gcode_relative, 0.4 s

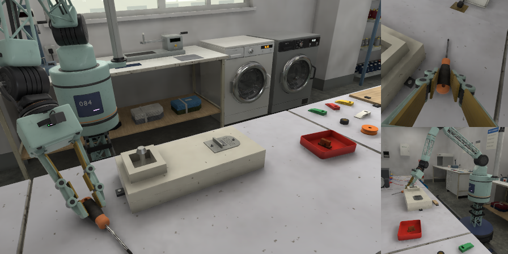R 924 -69 36, 60 23 -76, 36 -93 0, 32. Camera 1455 -29 461, -82 36 -45, 43 90 -5

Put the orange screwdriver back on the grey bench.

G91 G1 X0.4 Y-0.5 Z-3.4 A-0.1 B-0.4 C0.0 S49.9
